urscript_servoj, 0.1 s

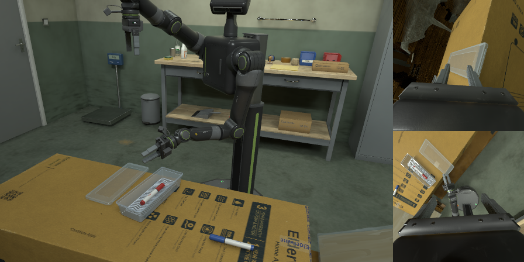R joints 119 -10 7 28 -115 36, 592 107 1242, 0 0 -100, 0 -100 0, 110. L joints 1 -10 96 -36 -24 -40, 594 213 799, 95 19 -27, -16 -44 -88, 41. Torso joints 688. Camera 891 1292 1388, -42 -82 -39, -90 44 2
servoj([2.0792, -0.1761, 0.1235, 0.4822, -2.0133, 0.6296]) # right
rq_move(0) # right
servoj([0.0105, -0.1800, 1.6728, -0.6251, -0.4154, -0.6981]) # left
rq_move(161) # left
set_torso([0.688])

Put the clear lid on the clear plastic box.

servoj([-0.0532, -0.1510, 1.6452, -0.6240, -0.1853, -0.8310]) # left
